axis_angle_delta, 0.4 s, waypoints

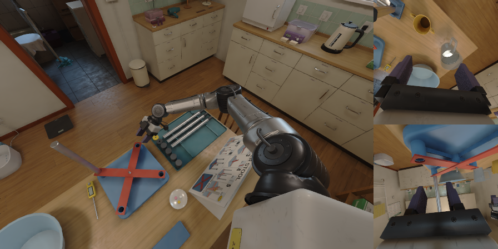R 544 -329 162, 36 69 -62, -89 45 0, 44. L 360 330 310, 0 0 -100, 0 100 0, 94. Base. Camera 188 -67 808, 22 -54 -81, -92 -38 0

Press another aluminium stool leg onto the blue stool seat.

right position: -8.0 -12.0 -2.7; rotation: -0.89 0.46 0.01 25.7
left position: 0.0 0.0 0.0
base: 0.0 0.0 0.0
